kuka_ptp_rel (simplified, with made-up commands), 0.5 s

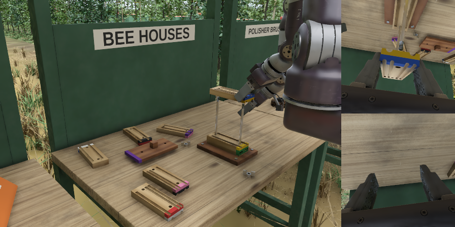R joints 19 58 19 105 -29 -41 -1, 507 -265 85, 63 13 -77, -19 98 1, 76. L joints -53 20 29 124 60 -37 -9, 365 -23 235, 65 0 -76, 0 100 0, 57. Torso joints 818. Base. Camera -160 808 514, 69 -64 -34, -68 -73 0

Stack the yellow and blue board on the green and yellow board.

L: PTP_REL {A1 -0.31, A2 1.03, A3 1.51, A4 -0.86, A5 -1.43, A6 -0.72, A7 2.24}
L: GRIP(47.4)
